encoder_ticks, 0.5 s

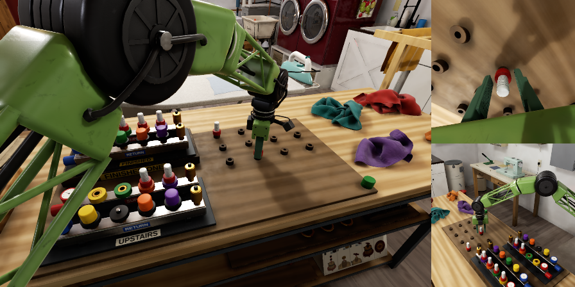R joints 5 52 68 0 60 -110, 1050 -91 897, 0 0 -100, -97 -25 0, 43. Torso joints 552. Base. Camera 459 -259 1367, 71 40 -59, 49 -87 0
2108,2636,2820,2046,2735,802,43,552,0,0,2048

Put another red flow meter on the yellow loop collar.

2108,2639,2823,2046,2728,802,19,552,0,0,2048
